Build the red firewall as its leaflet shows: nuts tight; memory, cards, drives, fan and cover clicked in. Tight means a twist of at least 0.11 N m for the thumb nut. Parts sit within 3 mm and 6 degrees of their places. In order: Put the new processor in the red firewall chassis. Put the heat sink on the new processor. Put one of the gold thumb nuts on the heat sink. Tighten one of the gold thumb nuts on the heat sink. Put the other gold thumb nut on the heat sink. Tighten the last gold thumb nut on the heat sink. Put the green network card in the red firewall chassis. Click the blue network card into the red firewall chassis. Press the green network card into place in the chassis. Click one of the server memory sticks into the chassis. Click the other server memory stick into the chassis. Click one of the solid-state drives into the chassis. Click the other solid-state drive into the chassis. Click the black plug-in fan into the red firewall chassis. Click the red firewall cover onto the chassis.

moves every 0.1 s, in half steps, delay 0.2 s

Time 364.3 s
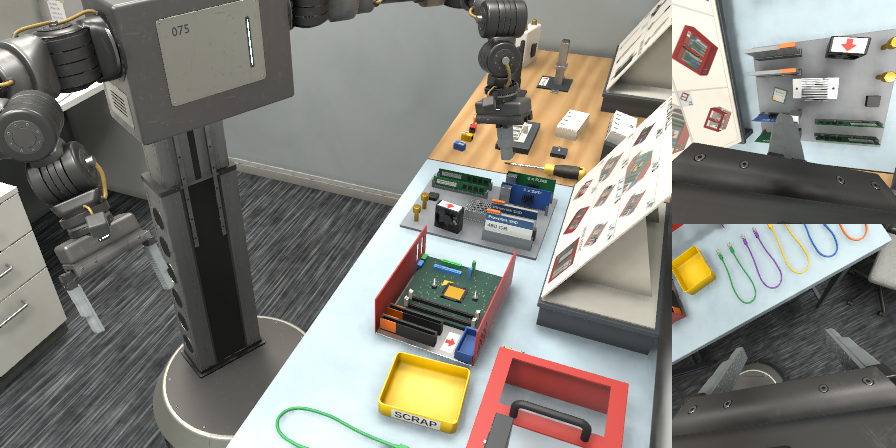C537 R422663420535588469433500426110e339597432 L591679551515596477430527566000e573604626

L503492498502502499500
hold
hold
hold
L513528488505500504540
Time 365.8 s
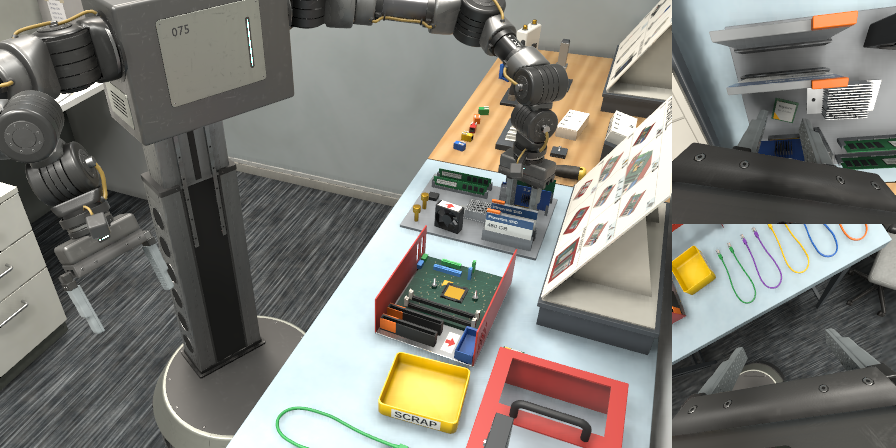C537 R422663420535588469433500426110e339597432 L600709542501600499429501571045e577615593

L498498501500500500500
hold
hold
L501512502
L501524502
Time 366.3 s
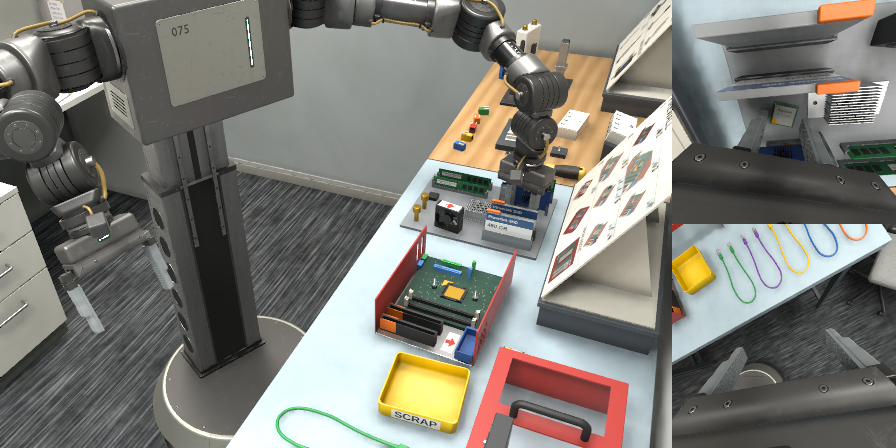C537 R422663420535588469433500426110e339597432 L600712542500600500429500571045e577617592

L500528503
L500522500
hold
hold
L500502500
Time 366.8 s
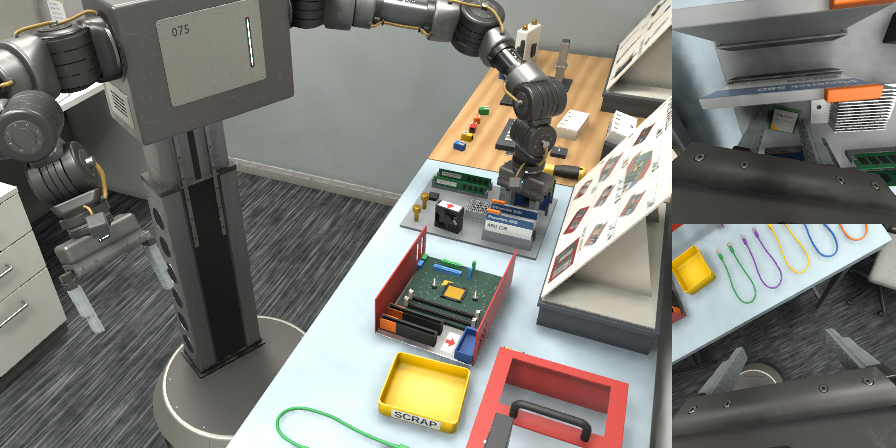C537 R422663420535588469433500426110e339597432 L600716543500600500429500571045e576619591

L500502500500500500497
hold
hold
L500502500500500500497
hold
L500502500500500500497
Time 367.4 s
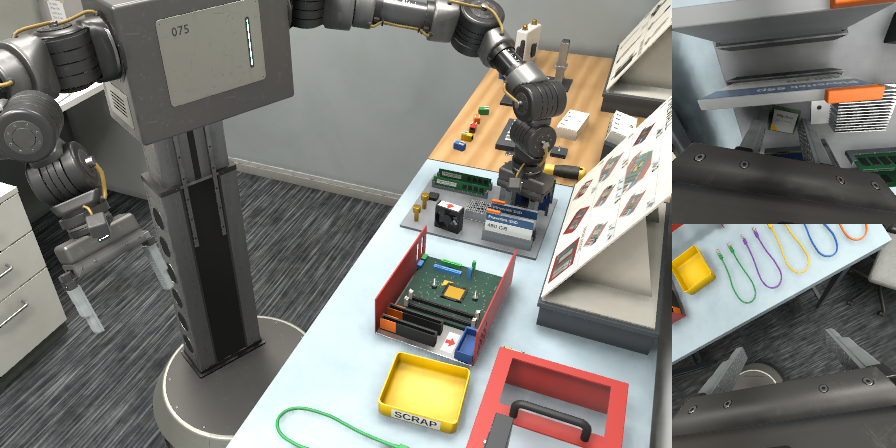C537 R422663420535588469433500426110e339597432 L600716543500600500429500571039e576619591

hold
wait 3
L501478502
L500450500
L502412499500498500500e509442513
L495396494500492500500e509422509
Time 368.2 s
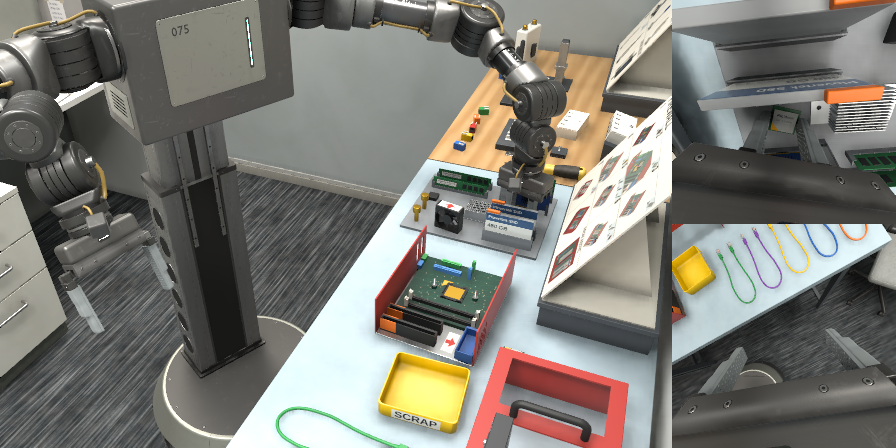C537 R422663420535588469433500426110e339597432 L600716543500600500429500571037e576619591

L477398472500476500500e507418490
Re501500502 L456418446500460500500e501428464
L440448420501444502500e494450437
L433470408501432502500e491466423
L428490404500422500500e486488416
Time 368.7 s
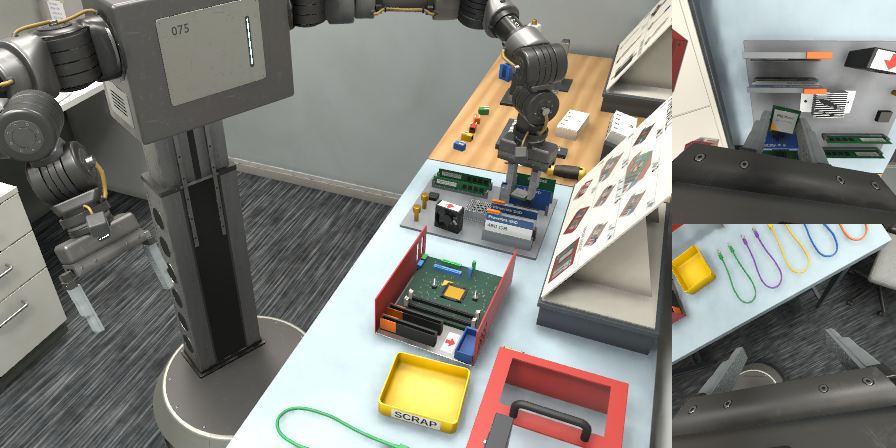C537 R422662420535588469433500426110e339597432 L596695538500600500420500560037e578603591

L428498404500418500500e484490413
L429508408500416500500e480498411
L430512407500414500500
L432520409500412500500
L430524407500412500500e465518407
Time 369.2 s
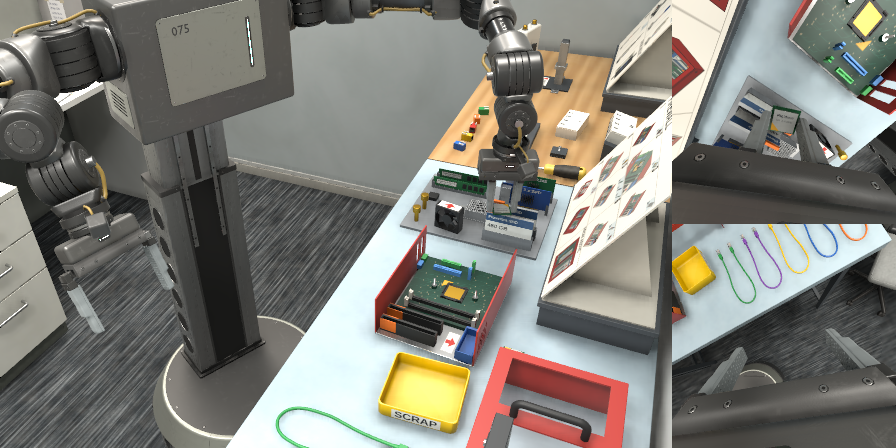C537 R422662420535588469433500426110e339596432 L580691515500600500400500503037e574598571

L432530409500416500500
L432536409500420500500
L432546413500424500500
L439554419499432498500
L453562438499448498500
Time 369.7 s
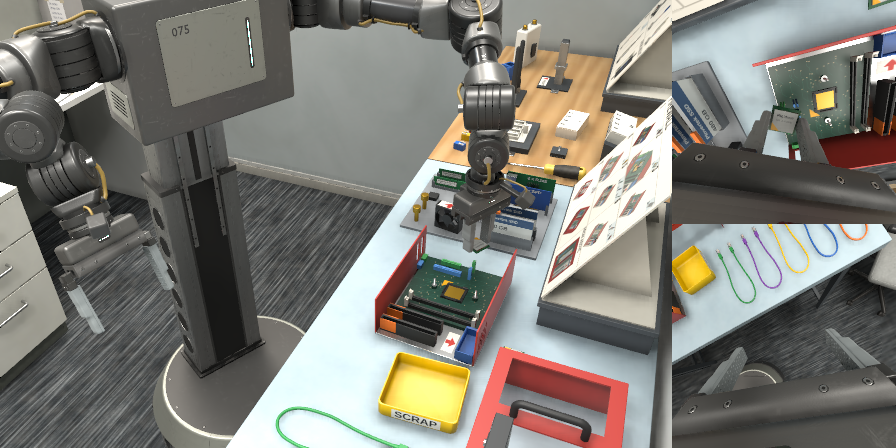C537 R422663420535588469433500426110e339597432 L563698494500600501422500437037e565604549

L471558459499464498500
L485540483
L495516494
L500502500498498501500
hold
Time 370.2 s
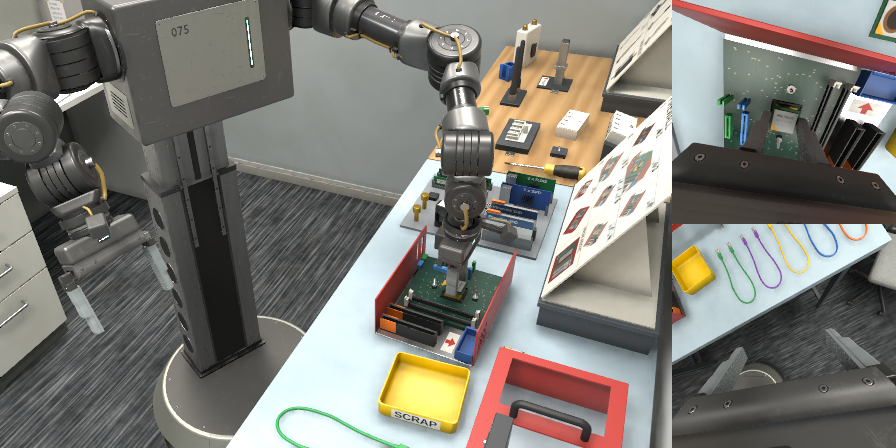C537 R422663420535588469433500426110e339597432 L553710480500600501452501412037e554616535

L501500502500500500500
L500504500
L501510502501500502500
L501514502
L501514502
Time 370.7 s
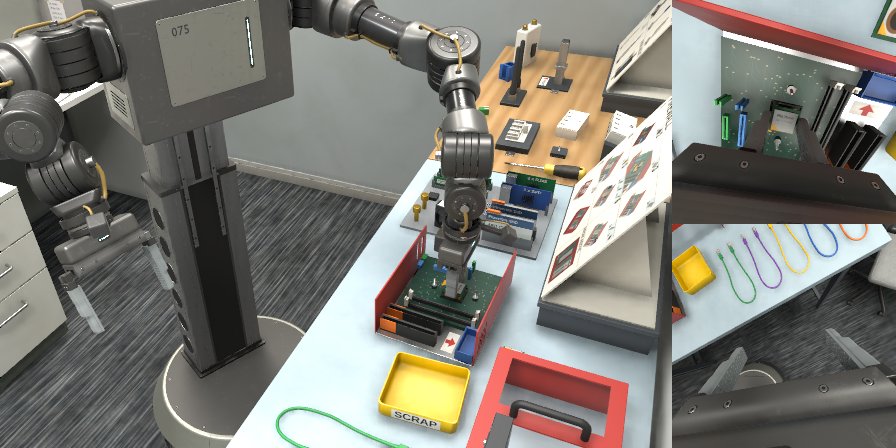C537 R422663420535588469433500426110e339597432 L553711480500600500453500412037e554616535

L500512500
hold
hold
hold
L500506500
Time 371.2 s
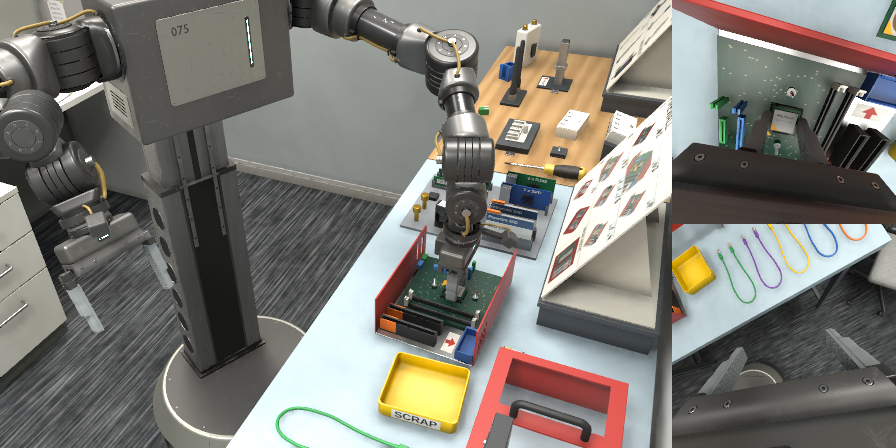C537 R422662420535588469433500426110e339597432 L553713480499600500453500412037e553618535

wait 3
L501506502
hold
L502506503
L501506504
hold
L498506504
L497506502
hold
L499506498
hold
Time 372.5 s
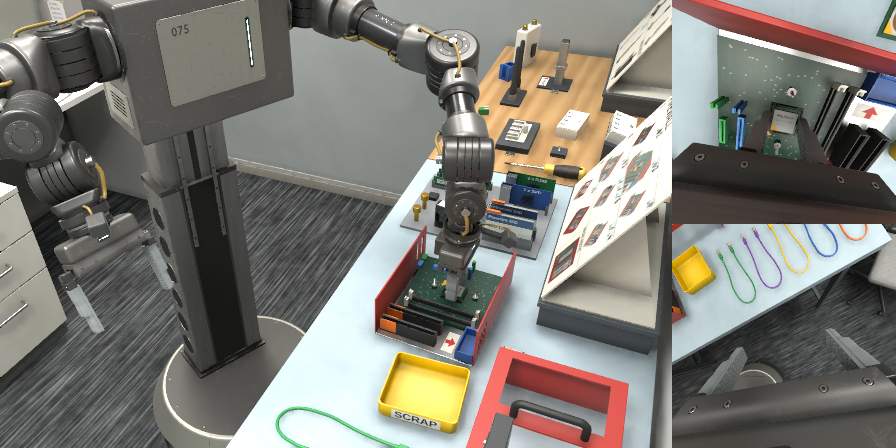C537 R422663420535588469433500426110e339597432 L553713480499600500453500412037e554618535

L502502499
L503500500
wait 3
L503502500
hold
hold
L503502500500500500509
hold
hold
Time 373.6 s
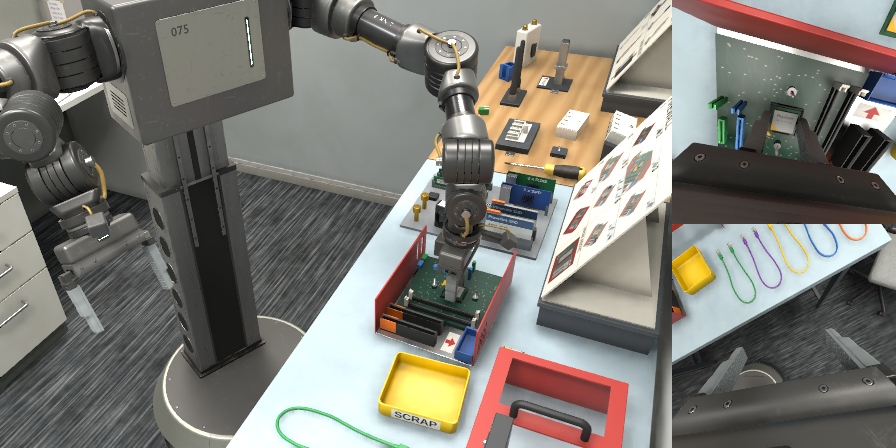C537 R422663420535588469433500426110e339597432 L553714480499600501453500412037e553618534

hold
L500484503499500498500
L502454506498500497500
L510426525495500494500
L522414551495500489500e556436568
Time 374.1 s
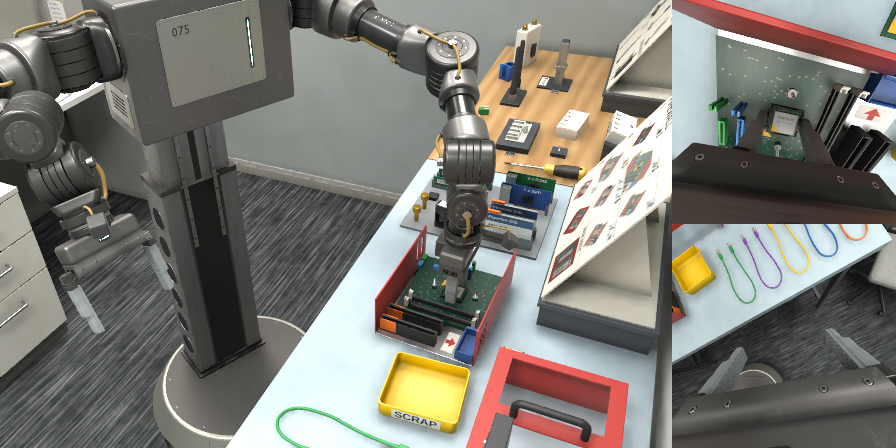C537 R422663420535588469433500426110e339597432 L553713480499600501453500412046e554618535

L531426581492500486514e566434588
L538444601491498484500
L541466611493498483500
L543478614492500481500
L543490614490500480500
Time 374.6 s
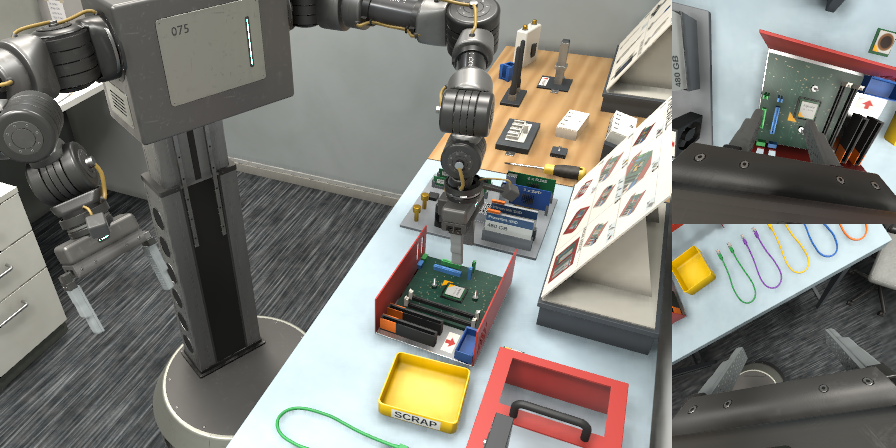C537 R422663420535588469433500426110e339596432 L559696494508600495453500412060e566605551

L544500616490500480500
L543508617490500480500
L543514617490500480500
L542522613490500483500
L542532613491500484500e502518632
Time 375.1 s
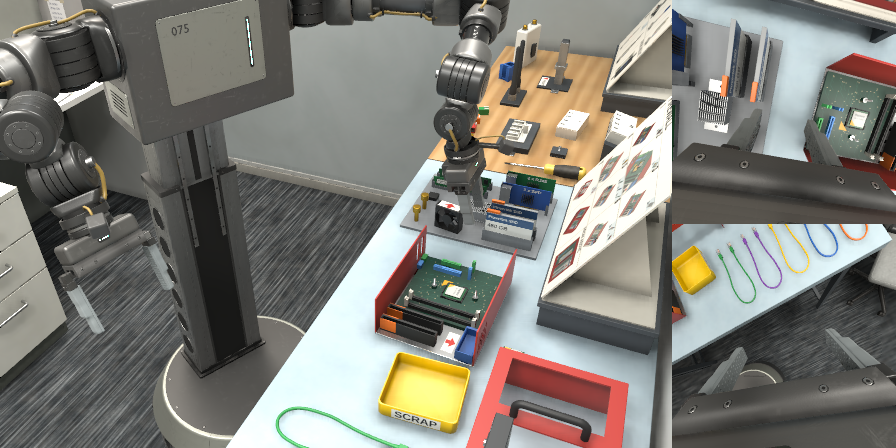C537 R422663420535588469433500426110e339596432 L569694521525596487453500412060e576604580

L537542599492500486500
L528548576495500489500
L517542547497500492500
L508524521
hold
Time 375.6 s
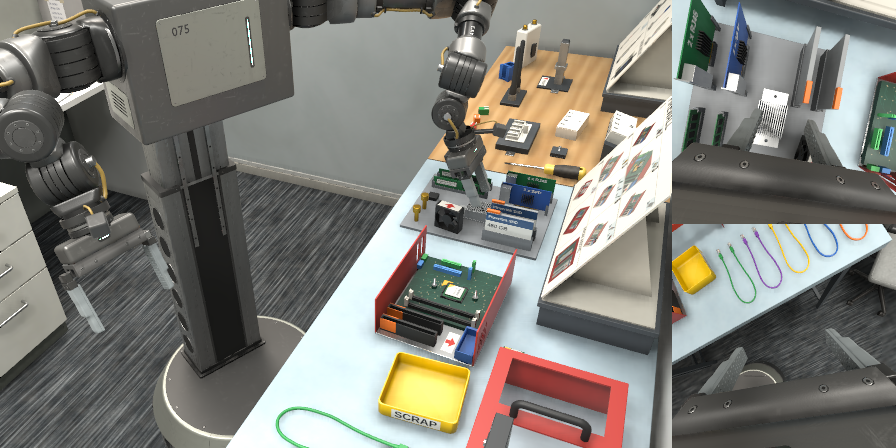C537 R422662420535588469433500426110e339597432 L578702546537591480453500412060e577609609

hold
hold
hold
hold
L500514500
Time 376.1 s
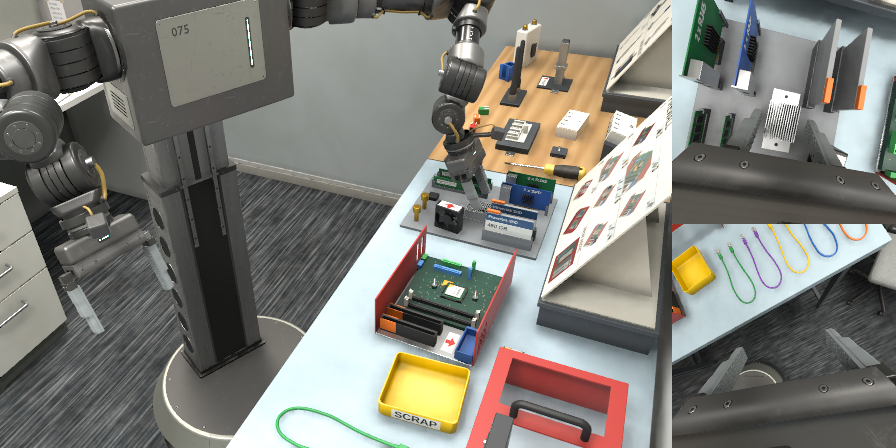C537 R422663420535588469433500426110e339597432 L579705548538590480453500412060e576611612

L500528500
L500534500
L500530500
L500524500
L501520502
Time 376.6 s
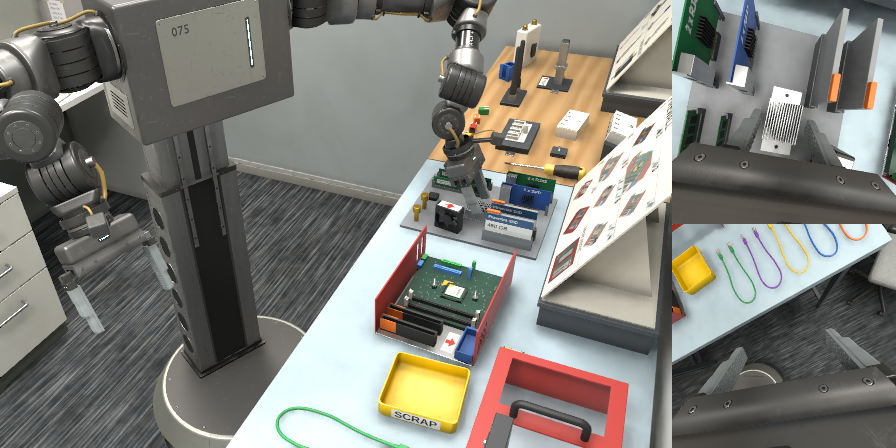C537 R422663420535588469433500426110e339597432 L579709548538590480453500412060e576613611

L500512500
hold
hold
L500500500500500500496
hold
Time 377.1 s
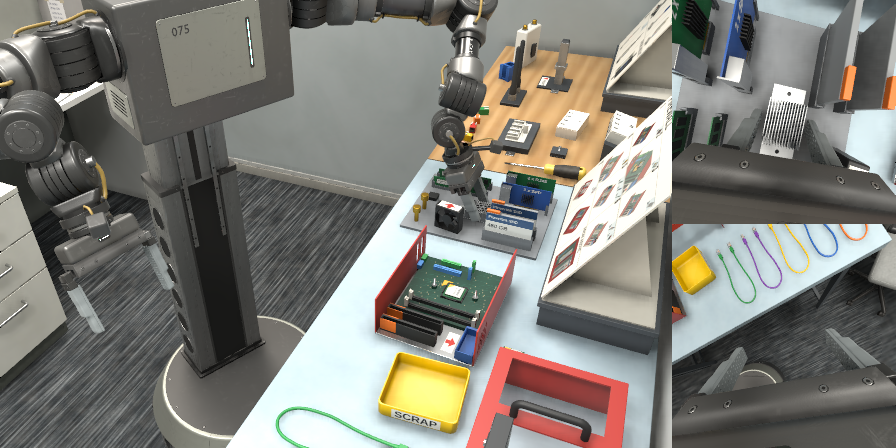C537 R422663420535588469433500426110e339597432 L579714548538590480453500412060e576615611

hold
L500500500500500500496
L500500500500500500496
L500500500500500500496
L500500500500500500496
L500500500500500500496
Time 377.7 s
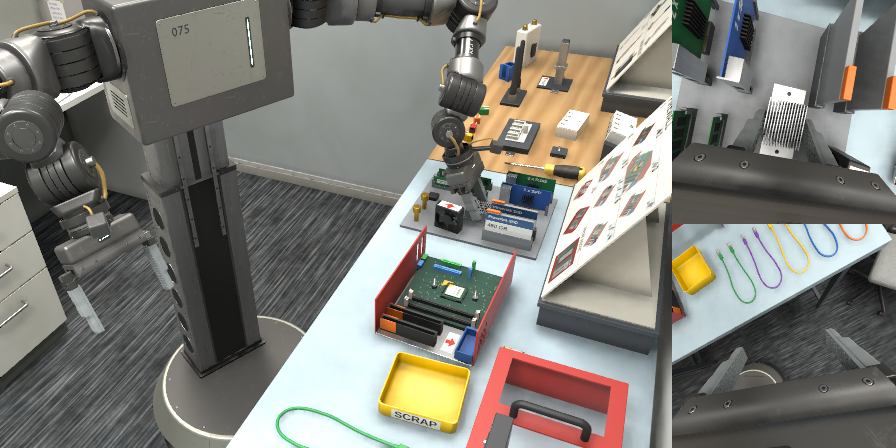C537 R422663420535588469433500426110e339597432 L580714548538590480453500411052e576615611

L500500500500500500496
hold
L500500500500500500496
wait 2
L500478500
L500452500
L499418498
L499396498e503446508
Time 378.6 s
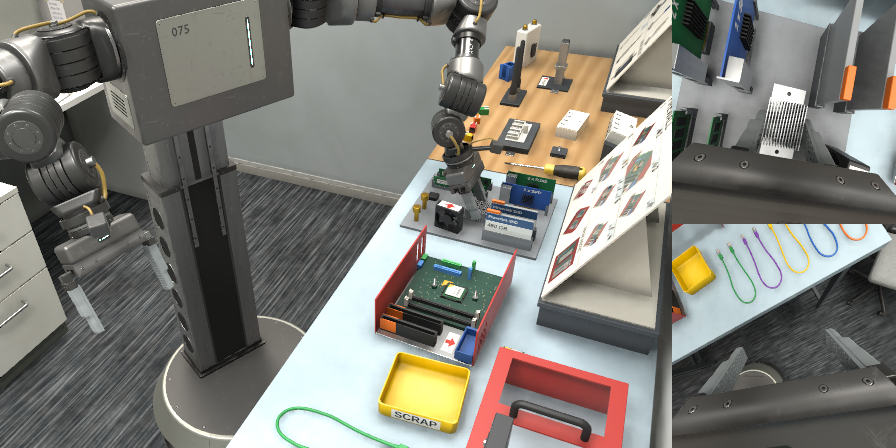C537 R422663420535588469433500426110e339597432 L580713549538590480453500412048e576615611

L498382494e504440502
L495382486e505440489
L488390467e505434459
L481402442e506418424
L470426418e502406387
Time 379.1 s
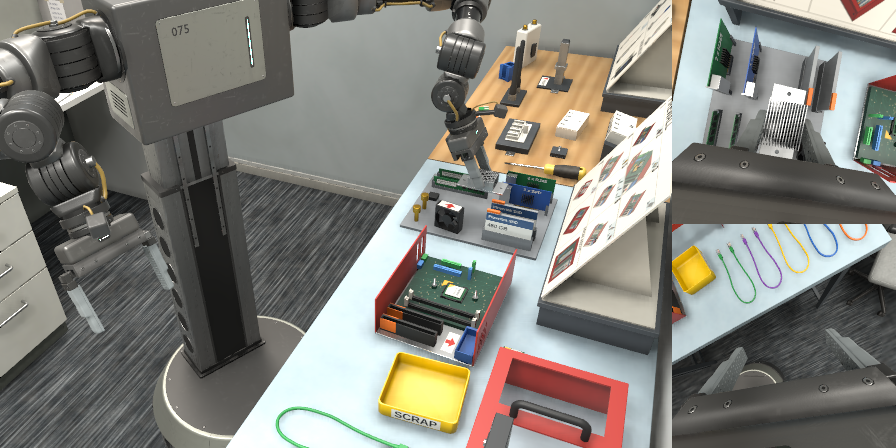C537 R422663420535588469433500426110e339597432 L579689547538590480453500412048e576603613

L464450400e493412364
L460480391e486444357
L459500389e480474364
L459520392e476498372
L460532393
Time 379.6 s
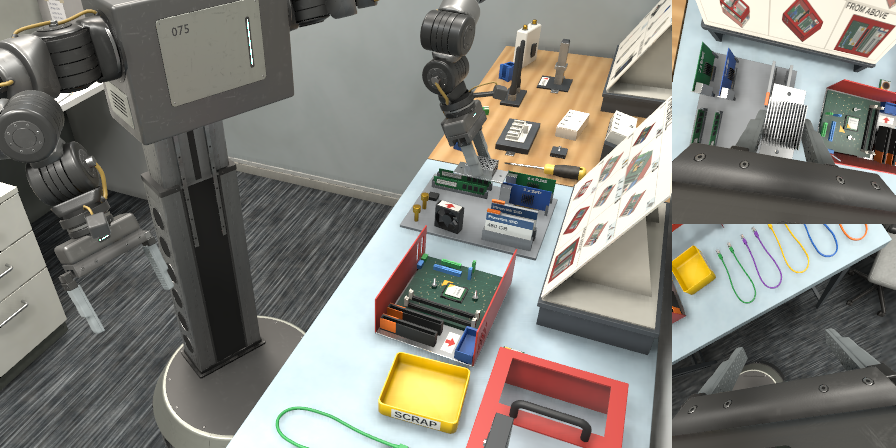C537 R422663420535588469433500426110e339597432 L572674528538590480453500411048e576585587

L461542395
L459548396
L462556399
L464562405498502501500
L467572413
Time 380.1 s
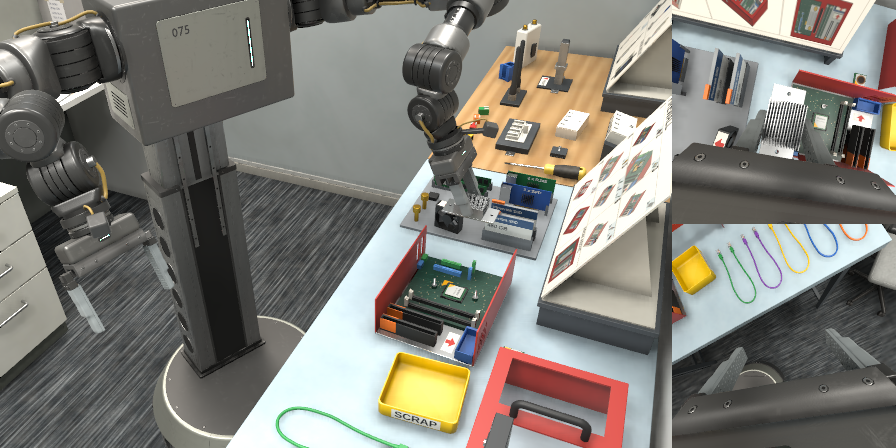C537 R422663420535588469433500426110e339597432 L563682503538590481454500411048e568589557

L470576421
L478576439
L486564461
L494542482
hold
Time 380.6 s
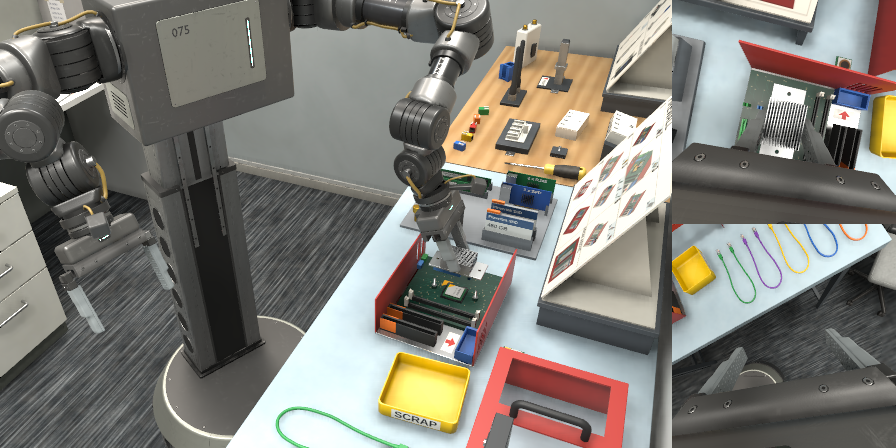C537 R422663420535588469433500426110e339597432 L555699482537591480453500412048e558603538

hold
hold
hold
L500506500
L501512502
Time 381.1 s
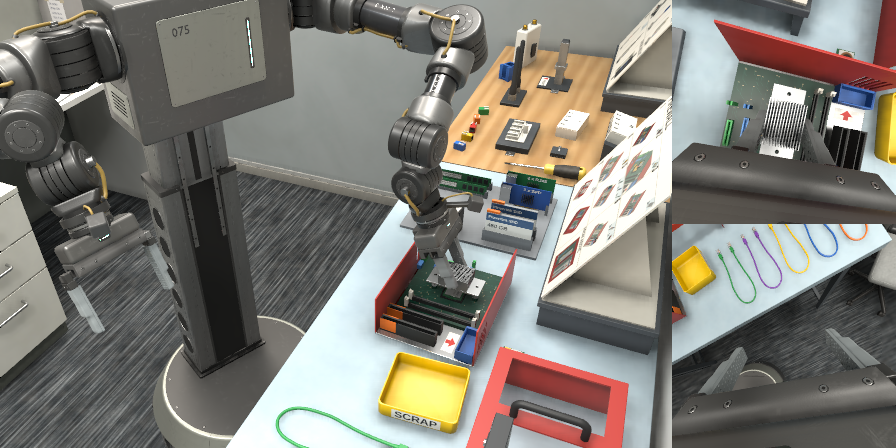C537 R422662420535588469433500426110e339597432 L554704480537590480453500412048e556607536

L500516503500500497500
L500512503
hold
L500504500
hold
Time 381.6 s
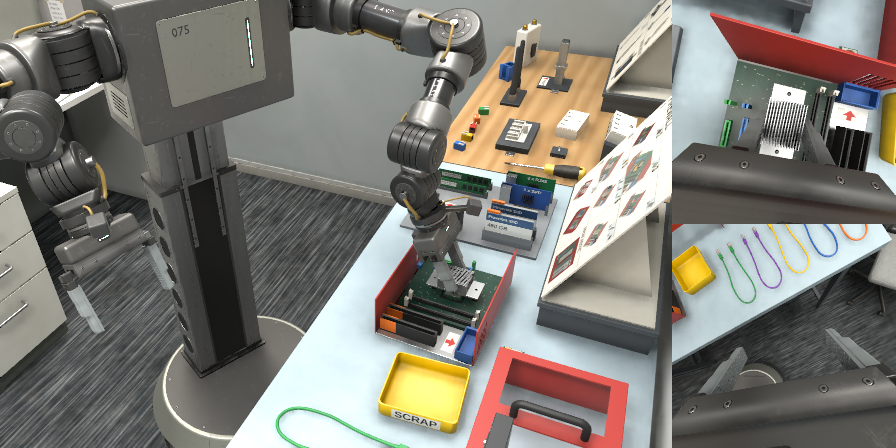C537 R422663420535588469433500426110e339597432 L554706480538590480453500412048e556609536

hold
hold
hold
L500504500
L500510500
L501514502
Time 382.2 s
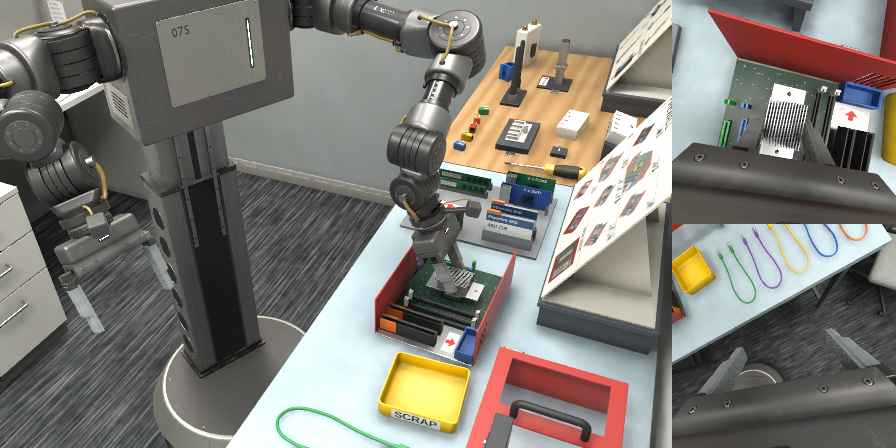C537 R422663420535588469433500426110e339597432 L554707480538590480453500412048e555609535

L501512502
L500508500
hold
hold
L500502500500500500510
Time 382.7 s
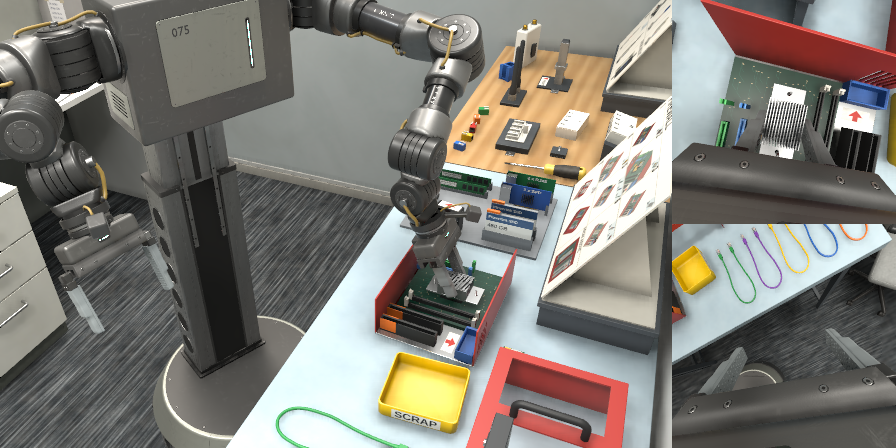C537 R422663420535588469433500426110e339597432 L554710480538590480453500412048e555611535

L500502500500500500509
hold
hold
L500494500
L500472500
L500446503498498501500
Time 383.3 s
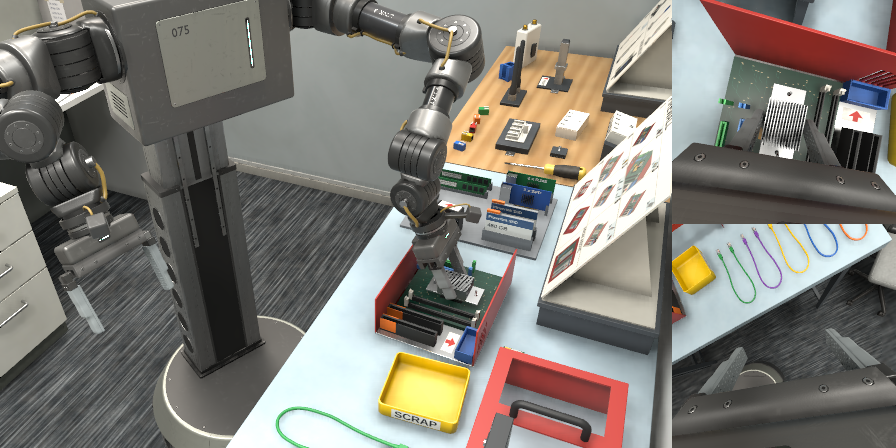C537 R422663420535588469433500426110e339597432 L554710480538590480453500412057e555611535

L497420517497492507500
L493412537495482511500
L489424570493466517500e538446552
L483452599492454523496e539446561
L480476618494442529500e544460574
